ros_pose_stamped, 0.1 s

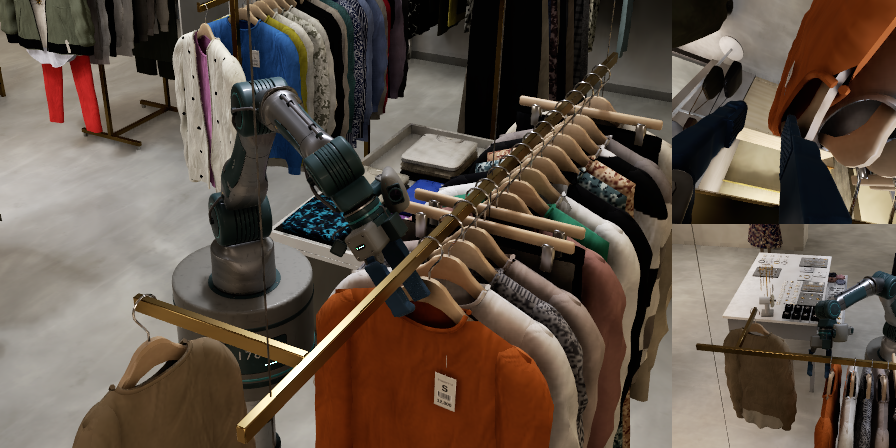R 719 190 1470, 39 45 -80, -76 65 0, 46. Camera 1927 -251 2298, -85 22 -48, 25 97 -1
pose: {position: {x: 0.7187, y: 0.1901, z: 1.4702}, orientation: {x: -0.396, y: 0.862, z: 0.131, w: 0.287}}
gripper: {position: 0.0461}

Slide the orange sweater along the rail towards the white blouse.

pose: {position: {x: 0.7193, y: 0.1847, z: 1.4742}, orientation: {x: -0.392, y: 0.864, z: 0.130, w: 0.287}}
